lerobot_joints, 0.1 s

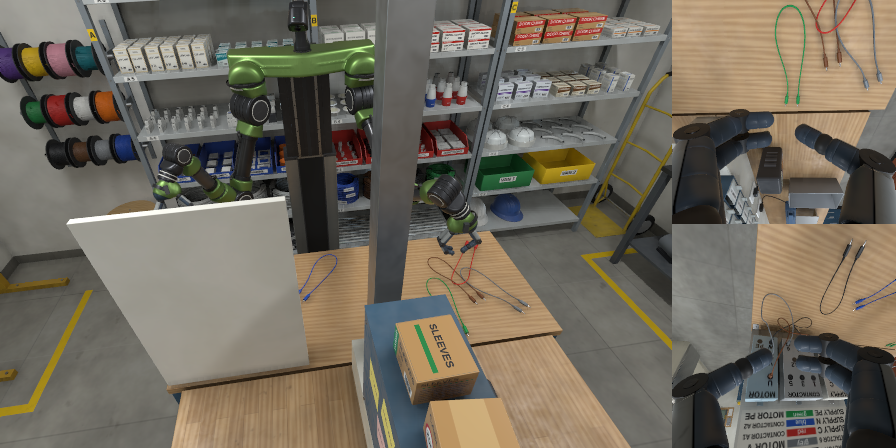R joints 49 17 136 7 -105 -143, 433 -501 336, 47 17 -87, -34 94 0, 22, tips 0 -20 130, 12 18 131, -12 19 131. L joints 12 45 80 -35 -101 -121, 701 406 286, 12 -3 -99, 13 99 -1, 21, tips 0 20 130, 12 -18 130, -12 -19 130. Torso joints 725. Base. Camera 1507 -76 1113, -77 9 -63, 14 99 -3
{"right_j1.pos": 48.7, "right_j2.pos": 17.3, "right_j3.pos": 136.3, "right_j4.pos": 7.3, "right_j5.pos": -105.2, "right_j6.pos": -142.5, "right_grip.pos": 17, "right_thumb_x.pos": 0.0, "right_thumb_y.pos": -20.0, "right_thumb_z.pos": 129.8, "right_index_x.pos": 11.5, "right_index_y.pos": 18.4, "right_index_z.pos": 130.9, "right_middle_x.pos": -11.5, "right_middle_y.pos": 18.9, "right_middle_z.pos": 130.6, "left_j1.pos": 11.9, "left_j2.pos": 44.6, "left_j3.pos": 79.9, "left_j4.pos": -35.0, "left_j5.pos": -100.9, "left_j6.pos": -121.1, "left_grip.pos": 17, "left_thumb_x.pos": 0.0, "left_thumb_y.pos": 19.5, "left_thumb_z.pos": 129.9, "left_index_x.pos": 11.5, "left_index_y.pos": -18.2, "left_index_z.pos": 130.4, "left_middle_x.pos": -11.5, "left_middle_y.pos": -18.9, "left_middle_z.pos": 130.5, "t1.pos": 725.5, "forward.pos": 0.0, "left.pos": 0.0, "turn_left.pos": 0.0}

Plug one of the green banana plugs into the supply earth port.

{"right_j1.pos": 48.8, "right_j2.pos": 16.8, "right_j3.pos": 136.3, "right_j4.pos": 7.4, "right_j5.pos": -104.6, "right_j6.pos": -142.6, "right_grip.pos": 17, "right_thumb_x.pos": 0.0, "right_thumb_y.pos": -20.8, "right_thumb_z.pos": 129.7, "right_index_x.pos": 11.5, "right_index_y.pos": 18.2, "right_index_z.pos": 131.0, "right_middle_x.pos": -11.5, "right_middle_y.pos": 18.8, "right_middle_z.pos": 131.0, "left_j1.pos": 11.9, "left_j2.pos": 44.3, "left_j3.pos": 80.0, "left_j4.pos": -35.0, "left_j5.pos": -100.7, "left_j6.pos": -120.9, "left_grip.pos": 17, "left_thumb_x.pos": 0.0, "left_thumb_y.pos": 19.5, "left_thumb_z.pos": 129.9, "left_index_x.pos": 11.5, "left_index_y.pos": -18.1, "left_index_z.pos": 130.4, "left_middle_x.pos": -11.5, "left_middle_y.pos": -19.4, "left_middle_z.pos": 130.9, "t1.pos": 700.5, "forward.pos": 0.1, "left.pos": -0.2, "turn_left.pos": 0.0}
